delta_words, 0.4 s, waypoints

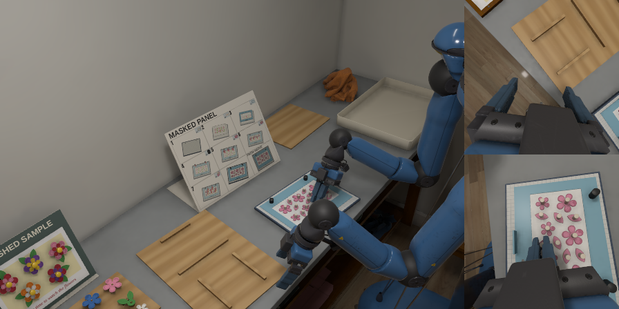R 243 1071 1194, -37 84 -40, -73 0 68, 9. L 93 984 826, -42 91 4, 8 0 100, 94. Base. Camera 1107, -3 59 81, 100 4 0

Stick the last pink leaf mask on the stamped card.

R down 2 tipaway 0 open 15 L right 0 B500500500
